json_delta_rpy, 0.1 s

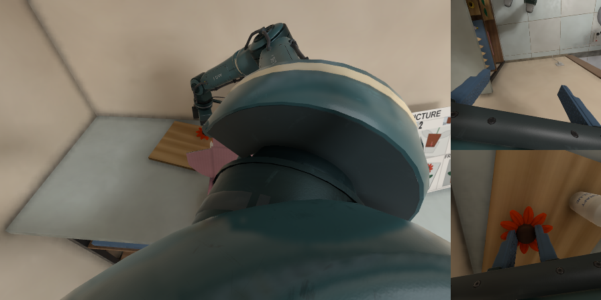R 385 -600 70, 1 -1 -100, -59 81 -1, 29. L 382 168 482, 0 0 -100, 0 100 0, 110. Base. Head -66 48. Camera 62 -72 625, 27 -61 -74, -91 -41 0

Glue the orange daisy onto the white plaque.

{"right": {"position": {"x": -21.0, "y": -4.6, "z": 13.1}, "rotation": {"roll": -0.1, "pitch": 0.0, "yaw": -2.2}, "grip": 0.21}}
